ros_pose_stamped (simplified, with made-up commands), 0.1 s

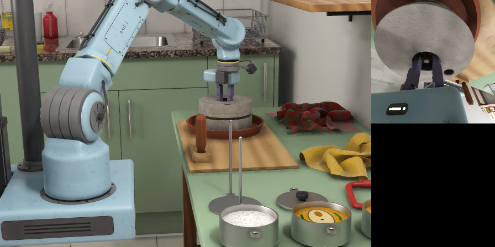R 467 444 880, 0 0 -100, 72 -70 0, 24. Camera 194 -1308 1285, 8 96 -26, 100 -9 -2
pose: {position: {x: 0.4669, y: 0.4440, z: 0.8804}, orientation: {x: 0.922, y: 0.388, z: -0.001, w: 0.002}}
gripper: {position: 0.0244}

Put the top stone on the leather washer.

pose: {position: {x: 0.4664, y: 0.4429, z: 0.8757}, orientation: {x: 0.922, y: 0.388, z: -0.002, w: -0.001}}
gripper: {position: 0.0397}
